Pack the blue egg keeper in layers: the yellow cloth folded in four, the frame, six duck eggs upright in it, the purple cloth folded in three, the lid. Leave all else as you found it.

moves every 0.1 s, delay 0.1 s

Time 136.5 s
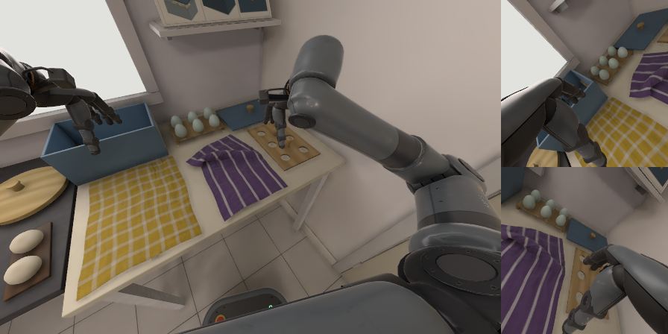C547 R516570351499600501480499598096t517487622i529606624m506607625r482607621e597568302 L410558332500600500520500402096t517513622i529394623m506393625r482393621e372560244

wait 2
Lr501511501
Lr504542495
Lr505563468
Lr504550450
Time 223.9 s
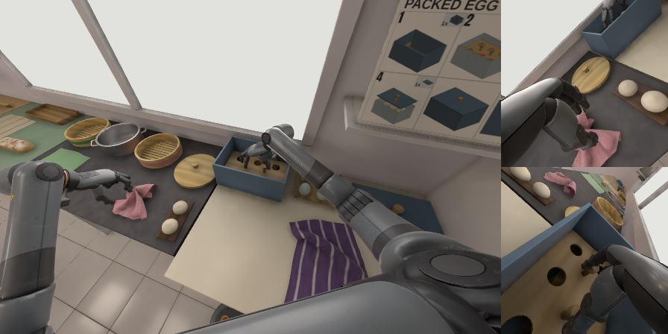C547 R505642385504600505405502530096t516483619i528597626m506619620r482603621e569597301 L382623331500600500452500412044t516484624i526423625m506423624r487460567e397607234

R500479500i502515493m500499499
R502471496t500498499i501512494r499508496
R504465489i501509495m500497501
R508467478i501508495r500502499
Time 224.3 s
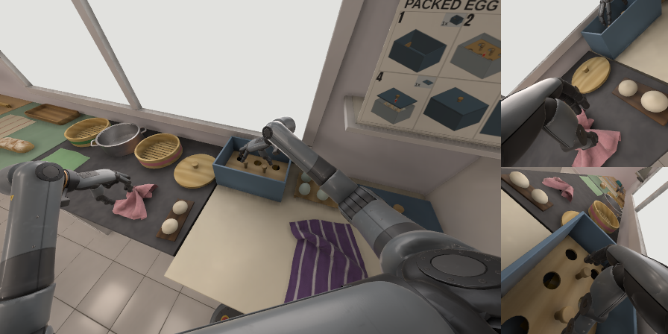C547 R506632384504600505405502530096t516478617i530611621m506618619r481616616e572595301 L382623331500600500452500412044t516484624i526423625m506423624r487460567e397607234

R511473468
R513478464499500501500
R512479466
R509484473
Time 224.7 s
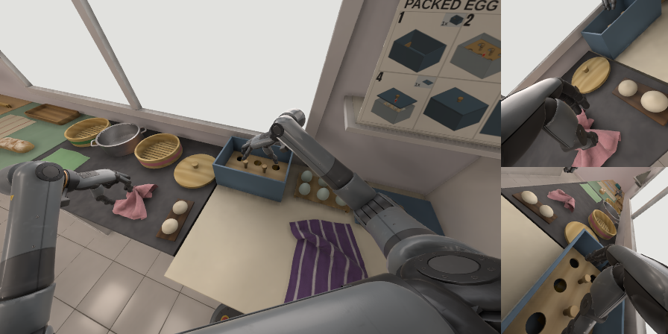C547 R510620371503600505405502530096t516478617i530615619m506617619r481617616e582597294 L382623331500600500452500412044t516484624i526423625m506423624r487460567e397607234

R506490481
R503495491
R501498497
hold
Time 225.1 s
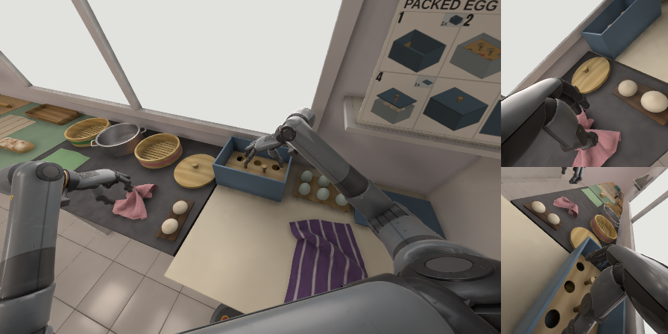C547 R512616364503600505405502530096t516478617i530615619m506617619r481617616e585597291 L382623331500600500452500412044t516484624i526423625m506423624r487460567e397607234

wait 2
R500500500
Ri500503497
Rt501502501i500501499m500498501r501492502
Rt501506504i500496502m500495503r504460501
Rt500508505i499493503m500492504r506434480
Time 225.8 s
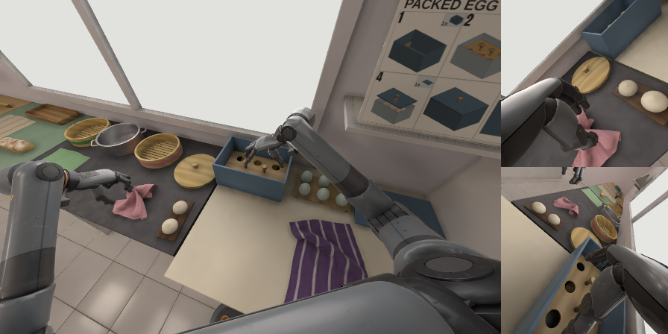C547 R512616364503600505405502530096t517478617i530613620m506616620r482610617e585597291 L382623331500600500452500412044t516484624i526423625m506423624r487460567e397607234

Rt500509504i499494502m500492504r505438457
Rt500505502r502466457
Ri500499501
Rr500498491
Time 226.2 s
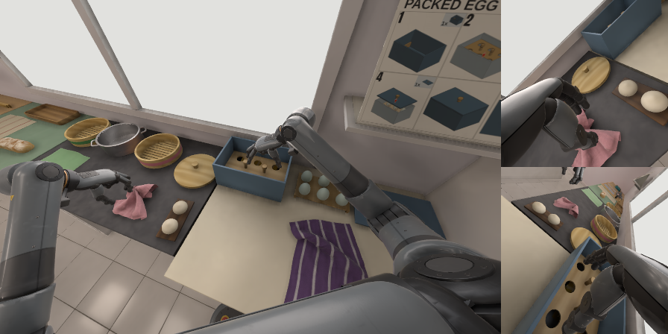C547 R512616364503600505405502530096t517487622i529606623m506608624r487541580e585597291 L382623331500600500452500412044t516484624i526423625m506423624r487460567e397607234

Rr500499494
R506502499501502500500t500505502i499489502m500493501r500501495
R516506498504505502500t500511502i498484502m500488501
R528510497506509504500t500511501i499486500m500488500
